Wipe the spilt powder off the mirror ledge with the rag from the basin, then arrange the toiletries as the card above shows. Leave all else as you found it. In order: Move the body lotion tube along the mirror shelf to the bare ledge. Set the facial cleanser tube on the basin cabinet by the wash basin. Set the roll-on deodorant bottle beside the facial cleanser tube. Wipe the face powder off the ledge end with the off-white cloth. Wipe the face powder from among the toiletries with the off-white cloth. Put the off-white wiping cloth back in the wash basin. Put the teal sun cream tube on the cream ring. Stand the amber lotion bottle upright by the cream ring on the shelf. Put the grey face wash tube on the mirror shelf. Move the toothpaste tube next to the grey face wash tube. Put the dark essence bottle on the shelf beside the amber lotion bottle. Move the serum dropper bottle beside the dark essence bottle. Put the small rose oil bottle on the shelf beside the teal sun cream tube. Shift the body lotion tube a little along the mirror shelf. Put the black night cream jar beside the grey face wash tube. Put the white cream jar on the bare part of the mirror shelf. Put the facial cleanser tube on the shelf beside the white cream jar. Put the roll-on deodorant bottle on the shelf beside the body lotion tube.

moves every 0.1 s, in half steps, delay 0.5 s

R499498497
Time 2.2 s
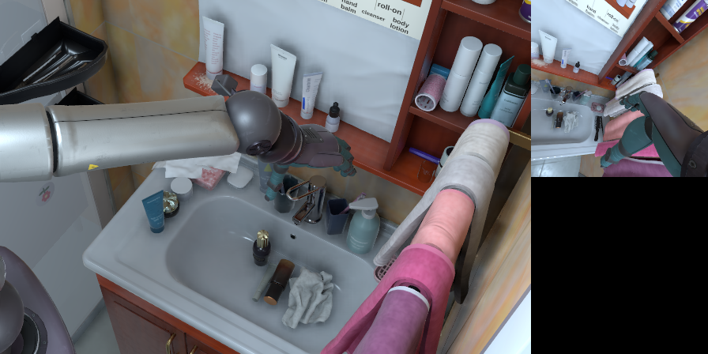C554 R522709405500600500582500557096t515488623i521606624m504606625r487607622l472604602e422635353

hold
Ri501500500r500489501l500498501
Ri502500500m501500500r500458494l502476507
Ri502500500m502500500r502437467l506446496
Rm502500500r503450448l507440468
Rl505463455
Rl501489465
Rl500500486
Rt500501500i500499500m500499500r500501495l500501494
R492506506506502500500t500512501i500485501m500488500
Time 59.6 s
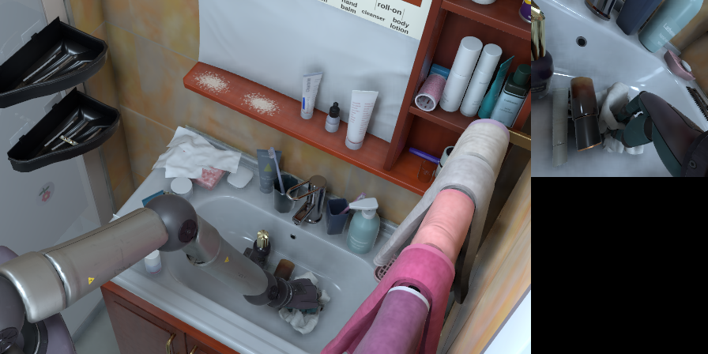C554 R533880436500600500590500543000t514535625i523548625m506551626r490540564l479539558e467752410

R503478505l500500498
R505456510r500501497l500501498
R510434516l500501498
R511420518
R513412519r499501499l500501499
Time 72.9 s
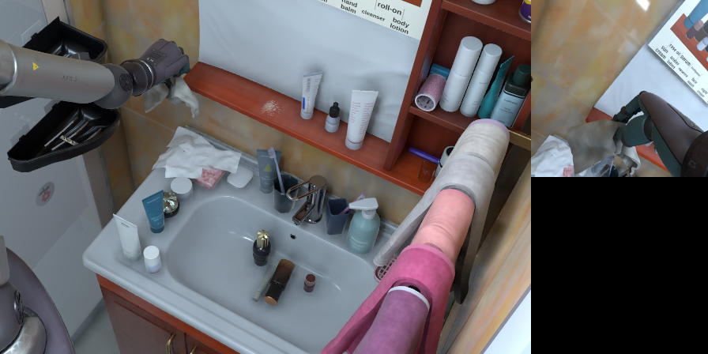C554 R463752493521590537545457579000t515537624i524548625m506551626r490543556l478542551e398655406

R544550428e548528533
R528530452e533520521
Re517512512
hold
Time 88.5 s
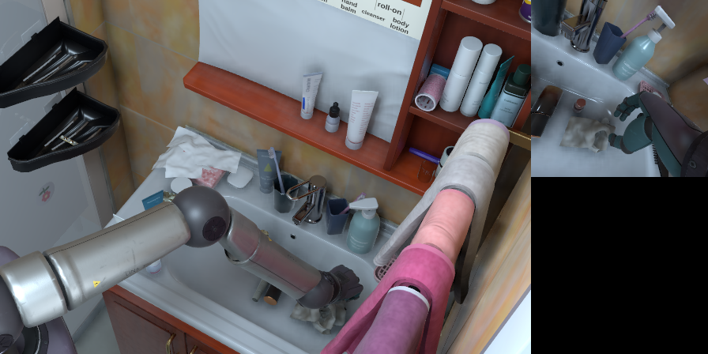C554 R552854429500600500569500572033t515523625i524571625m506570625r490540566l479539559e481733401

R369446527529512522500
R368444524532512523500
R367448520536512526500
R367448520538512527500
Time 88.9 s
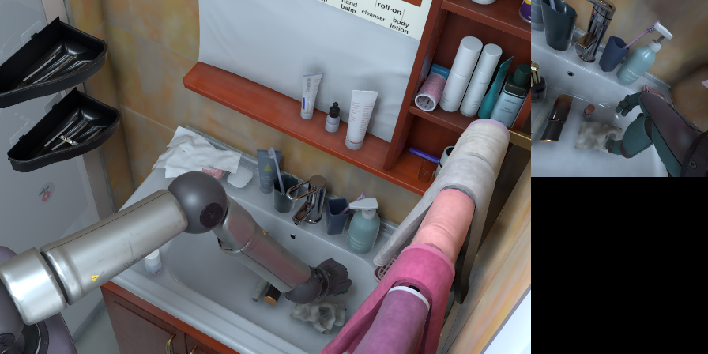C554 R541849434496600506571499570056t515512625i524582625m506583625r490540566l479539559e478722406

R367452520537512529500
R367456522539512529500e503474490
R364462523539512529500e504488493
R364466525541510530500e506502496
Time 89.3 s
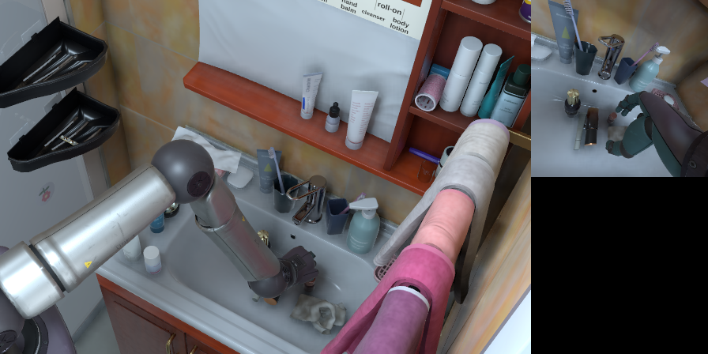C554 R520841439486597522576497565057t515511625i524582625m506583625r490540566l479539559e474711409

R364472530539510529500
R363478533539508529500
R367484539535508528500
R373490541532506525500
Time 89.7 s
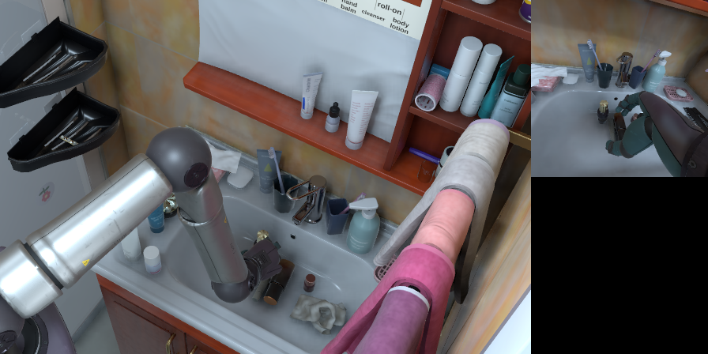C554 R499833443474587542581496559057t515511625i524582625m506583625r490540566l479539559e474705408

R395498539525506521500
R417504534518504514500
R448504523512502508500
R473502512
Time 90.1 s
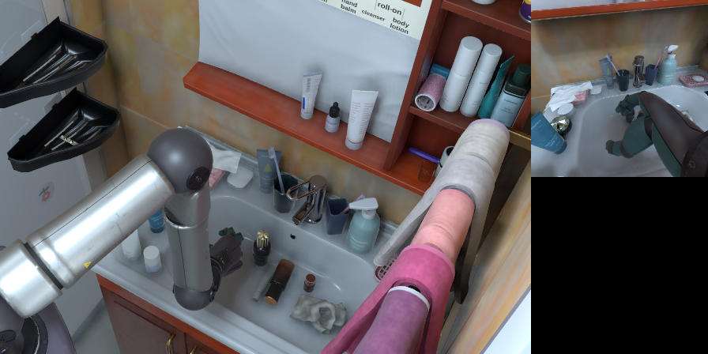C554 R477829448464572560584498553057t515511625i524582625m506583625r490540566l479539559e475709408

hold
hold
hold
hold
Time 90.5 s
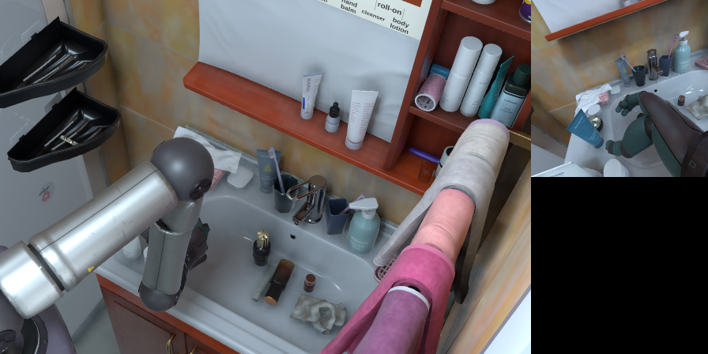C554 R461828455459559570586500551057t515511625i524582625m506583625r490540566l479539559e475715409

hold
hold
hold
R501500496
hold
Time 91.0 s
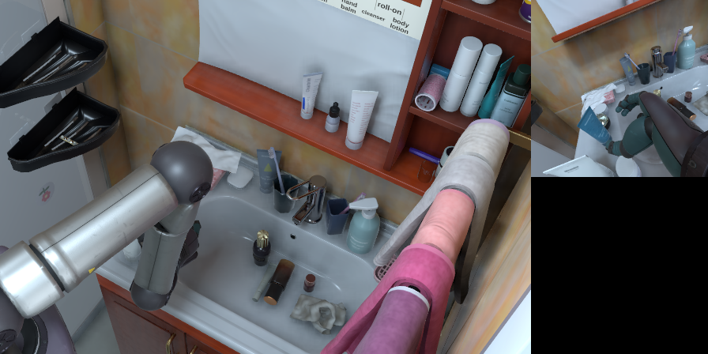C554 R459828456459557571586500551057t515511625i524582625m506583625r490540566l479539559e475716410

hold
R491512516
R481528534500498500500
R469544557500496500500e472544533
R464552566500494500500
R464550564
R468544555
R473536544
R478528537
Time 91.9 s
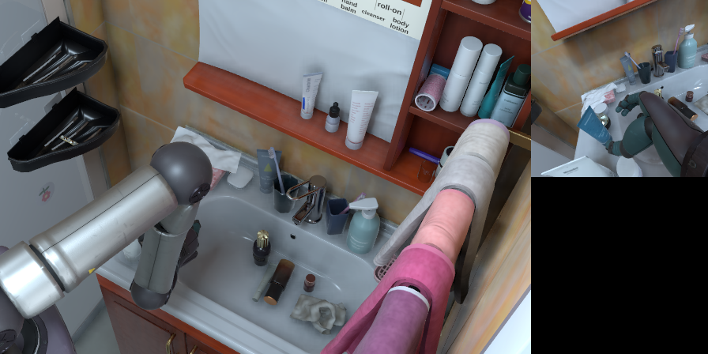C554 R457831459458557571586500551057t515511625i524582625m506583625r490540566l479539559e473720412

R484518522
R492510512500500500500
hold
hold
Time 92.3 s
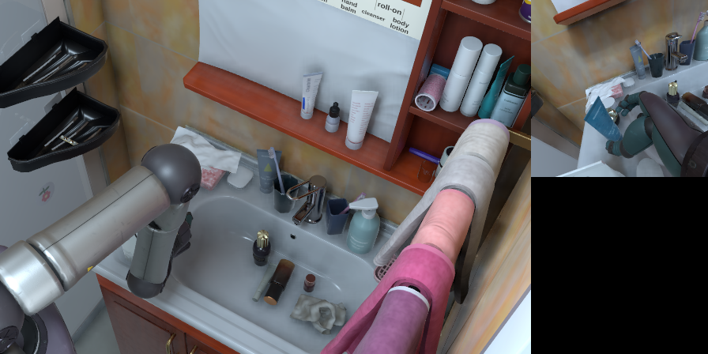C554 R452839469457557570585500553057t515511625i524582625m506583625r490540566l479539559e468727416

R499498497
hold
Rt500505500i500495500m500495500
hold
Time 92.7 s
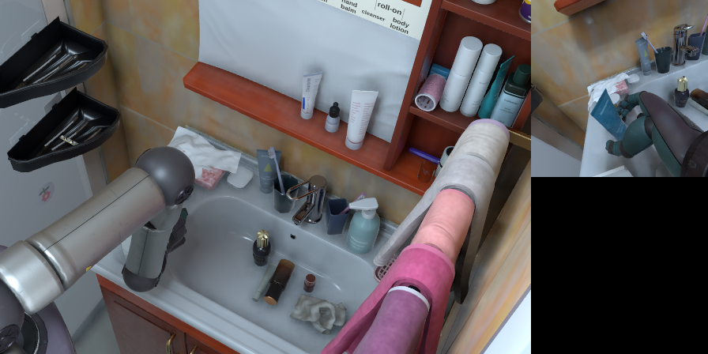C554 R449842473457557569585500553057t515511625i524582625m506583625r490540566l479539559e467730417

Rt500505500i500495500m500495500
Rt500504500i500495500m500495500
Rt500504500i500495500m500495500
Rt500504500i500495500m500495500
Rt500504500i500495500m500495500
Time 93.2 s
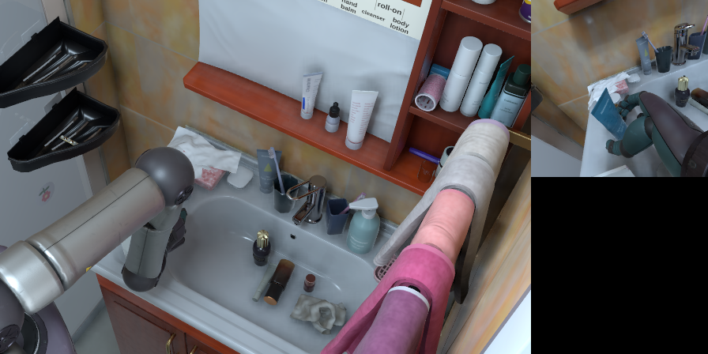C554 R449842473456557569585500553050t515514625i524578625m506579626r490540566l479539559e467730417

Rt500505500i500495500m500495500
Rt500500499i499500500m500497500
Rt500505499i499498499m500498499r500500499
Rt500510498i499496499m500497498r500500497l500501498
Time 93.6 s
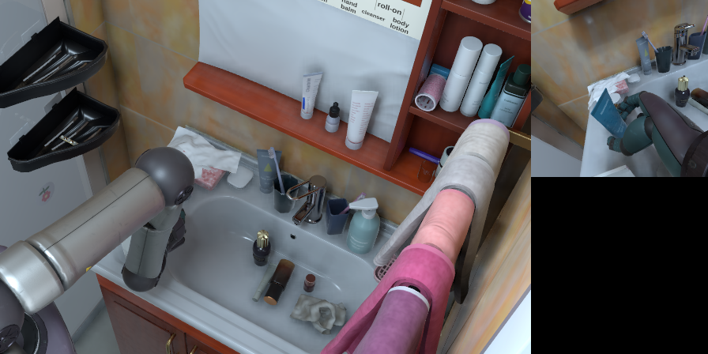C554 R449842473456557569585500553039t515519625i524573625m506573625r490540566l479539559e467730417

Rt501513498i500494499m500495498l501500497
R501496498r500500497l501500497
R501484496i500493499m500494499r500500497l501500497
R502466494500502500500r500500497
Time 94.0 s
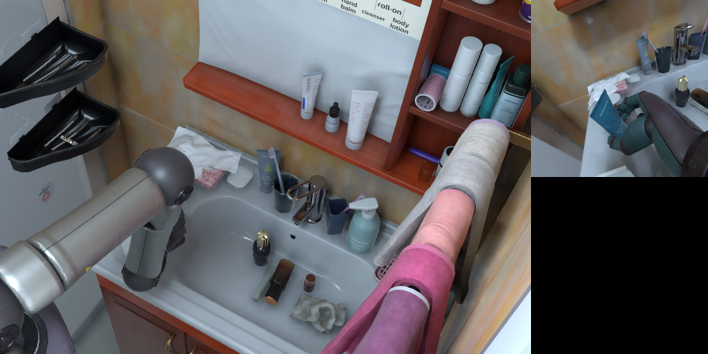C554 R449842473456557569585500553037t515519624i523571626m506571626r490540566l479539559e467730417

R502442492496508501500i499494499r500500497l500500498
R504418495493516502500t501511498r500500497l500500498e497412503
R506392502489526503500e485378506
R508374513486534504500r500501498l500501498
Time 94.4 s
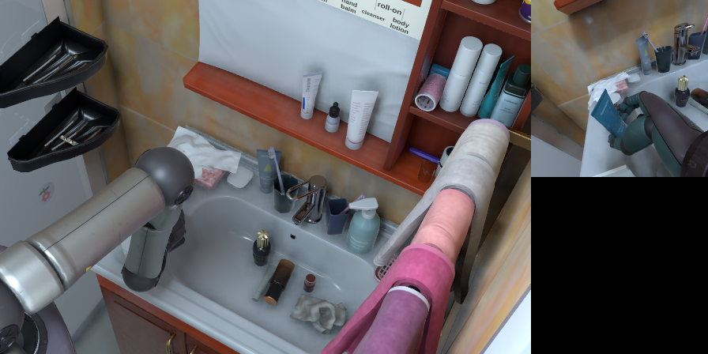C554 R449842473456557569585500553033t515522624i524570625m506570625r490540562l479539556e467729417

R510362522484540503500
R513356532485542501500
R515356538487542500500r499501499l500501499
R519356546490542499500
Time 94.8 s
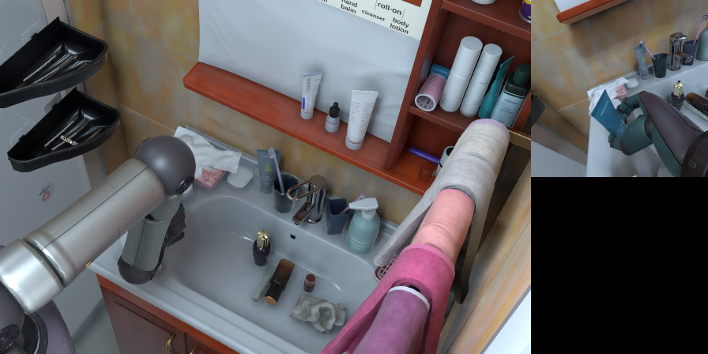C554 R450831473461559571588502547033t515522624i524569625m507569625r491540559l479539553e467718418

R521360553492542499500
R523362560492542498500r500501499l500501499
R525366567495542496500
R525370571497542495500
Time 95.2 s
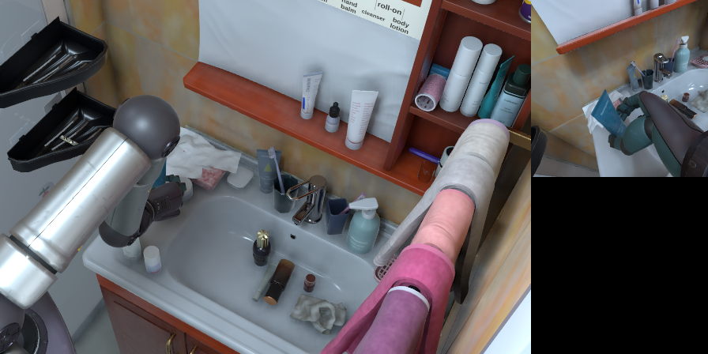C554 R453810478476565572596506526033t515522624i524569625m507569625r490541557l479540552e460693417

R529376579499542496500
R532382584502542494500
R536390591504542493500
R540402597506542494500
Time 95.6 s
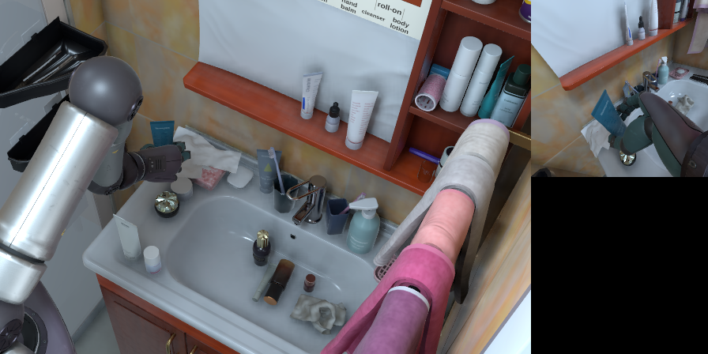C554 R458789487494568573600505504033t515522624i524569625m507569625r490542556l478542551e447674414

R544422605511540493500
R545442607513538494500
R540466597513532492500
R534486578513524494500
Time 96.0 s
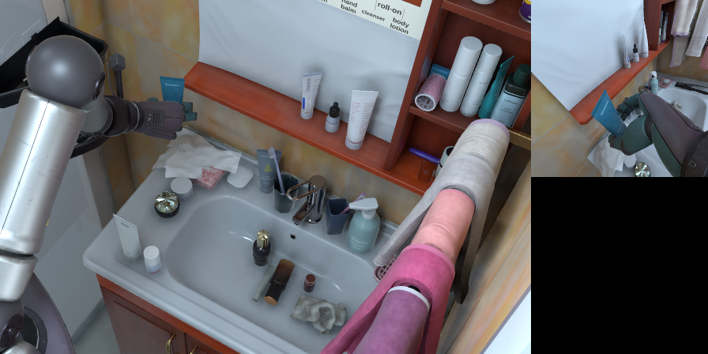C554 R463770500513568572598502481033t515522624i524569625m507569625r490542556l478542551e437667413

R522496549
R512498523507508498500
hold
hold
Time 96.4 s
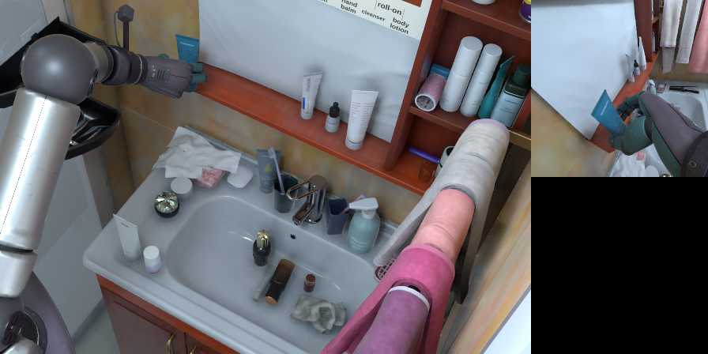C554 R471760517530563572592500462033t515522624i524569625m507569625r490542556l478542551e435675420

hold
hold
R505508510503504499500
R510518520505508497500
